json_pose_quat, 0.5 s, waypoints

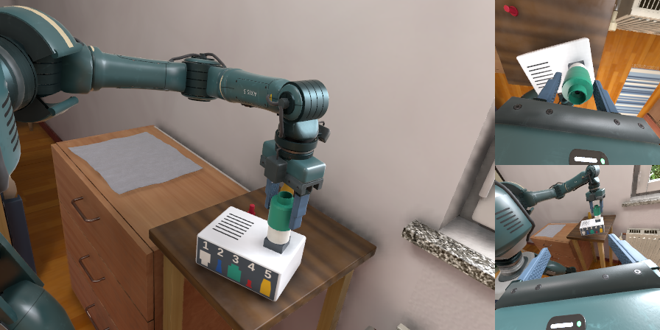R 314 -248 1056, 12 98 -17, 99 -13 -5, 110. L 504 227 935, 0 2 -100, 70 -71 -1, 59. Base. Camera 497 -346 1312, -10 88 -46, 98 17 11
{"right": {"position": [0.314, -0.248, 1.056], "rotation": [0.437, -0.585, -0.495, -0.471], "gripper": 0.110}, "left": {"position": [0.504, 0.227, 0.935], "rotation": [0.008, -0.925, -0.379, -0.001], "gripper": 0.059}, "base": [0.000, 0.000, 0.000]}

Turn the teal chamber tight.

{"left": {"rotation": [0.008, -0.945, -0.327, -0.002], "gripper": 0.042}}
